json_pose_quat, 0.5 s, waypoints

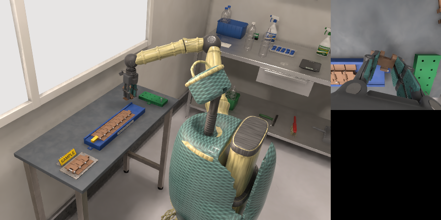R 694 -305 89, 1 1 -100, -27 -96 -1, 42. Base. Camera -268 1087 1100, 38 -75 -55, -86 -50 9
{"arm": {"position": [0.694, -0.305, 0.089], "rotation": [0.005, -0.991, 0.136, -0.004], "gripper": 0.042}, "base": [0.000, 0.000, 0.000]}

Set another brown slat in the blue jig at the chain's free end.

{"arm": {"position": [0.670, -0.285, 0.089], "rotation": [0.004, -0.987, -0.164, -0.001], "gripper": 0.031}}
